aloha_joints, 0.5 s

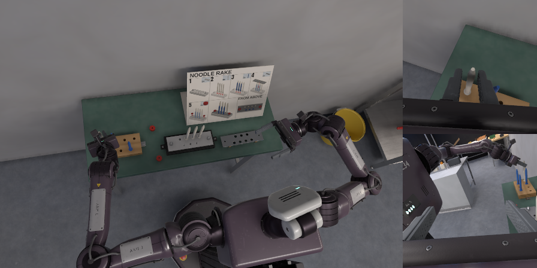R joints 27 69 -12 124 -56 58 -107, 342 -106 357, -27 95 -18, 94 22 -25, 110. L joints 112 102 -122 109 -34 -24 -78, 516 531 155, 71 22 -67, 30 -95 1, 24. Torso joints 736. Base. Camera 86 350 1334, 31 -20 -93, -16 -97 16
[1.954, 1.784, -2.128, 1.906, -0.594, -0.413, -1.368, 0.22, 0.467, 1.200, -0.214, 2.165, -0.984, 1.017, -1.872, 1.00, 0.736, 0.000, 0.000, 0.000]

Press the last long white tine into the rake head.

[1.936, 1.743, -2.154, 1.870, -0.546, -0.405, -1.361, 0.22, 0.465, 1.200, -0.212, 2.166, -0.984, 1.017, -1.872, 1.00, 0.736, 0.000, 0.000, 0.000]
